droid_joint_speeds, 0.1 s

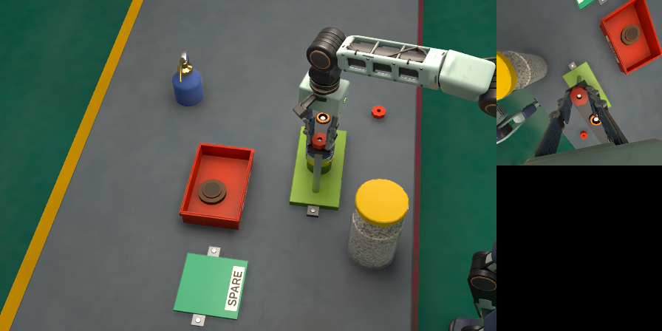R joints -25 41 -39 69 25 78 -94, 614 30 238, 0 0 -100, 99 -14 0, 34. Torso joints 438. Camera 444 967 1416, 21 -56 -80, -95 -30 -4

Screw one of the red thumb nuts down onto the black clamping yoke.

[-0.11, 0.12, -0.29, -0.04, 0.24, 0.11, 1.87, 1.00, 0.001]
